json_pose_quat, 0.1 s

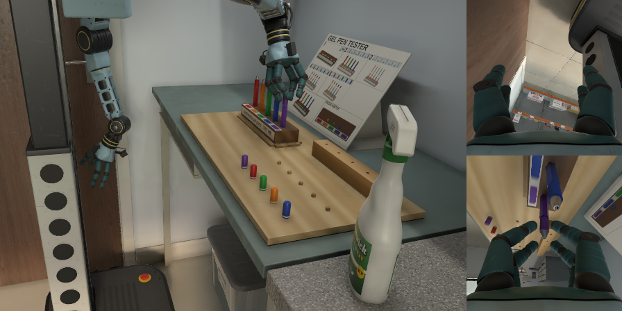R 493 -240 1062, 10 -41 -91, 97 22 0, 20, tips 19 -18 131, 19 18 131, -19 18 131, -19 -18 131. L -20 284 642, -51 8 -86, 27 -93 -25, 112, tips 19 66 131, 19 -66 131, -19 -66 131, -19 66 131. Base. Camera 15 -1149 1323, 32 86 -40, 94 -32 5
{"right": {"position": [0.493, -0.240, 1.062], "rotation": [0.170, 0.609, 0.763, -0.135], "gripper": 0.020, "thumb": [0.019, -0.018, 0.131], "index": [0.019, 0.018, 0.131], "middle": [-0.019, 0.018, 0.131], "ring": [-0.019, -0.018, 0.131]}, "left": {"position": [-0.020, 0.284, 0.642], "rotation": [0.088, -0.950, -0.163, 0.252], "gripper": 0.112, "thumb": [0.019, 0.066, 0.131], "index": [0.019, -0.066, 0.131], "middle": [-0.019, -0.066, 0.131], "ring": [-0.019, 0.066, 0.131]}, "base": [0.000, 0.000, 0.000]}

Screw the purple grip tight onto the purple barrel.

{"right": {"position": [0.499, -0.237, 1.061], "rotation": [0.203, 0.343, 0.914, -0.075], "thumb": [0.019, -0.019, 0.131]}, "left": {"position": [-0.020, 0.283, 0.643], "rotation": [0.088, -0.950, -0.163, 0.251]}}
